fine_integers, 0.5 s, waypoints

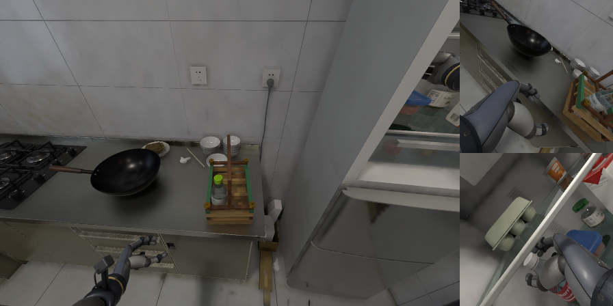R 605 -673 614, 93 37 0, 37 -93 0, 46, tips 15 17 124, 24 77 125, 6 78 126, -10 40 66, -22 39 60. L 426 152 133, 38 -77 -51, -81 -54 21, 57, tips 15 -11 125, 24 -82 126, 6 -83 126, -10 -40 66, -22 -39 59. Base. Head -13 39. Camera 134 -19 720, 76 -17 -63, -22 -98 0
60481,-67258,61383,-20166,-3859,-20175,4564,1498,1674,12392,2351,7720,12526,637,7757,12574,-988,4017,6600,-2164,3918,5978,42631,15180,13346,20858,-9661,10154,5651,1535,-1081,12474,2413,-8189,12565,647,-8275,12558,-987,-3985,6639,-2154,-3935,5927,0,0,0,-2183,6756

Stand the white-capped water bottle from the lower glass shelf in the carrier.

60503,-67227,61453,-20166,-3860,-20176,3104,1508,2322,12397,2349,6820,12526,634,6833,12501,-971,4028,6598,-2105,3921,6022,42667,15224,13460,20815,-9660,10150,5675,1530,-1021,12464,2404,-8263,12565,643,-8282,12556,-991,-3978,6640,-2127,-3940,5916,34,0,-3,-2172,6746
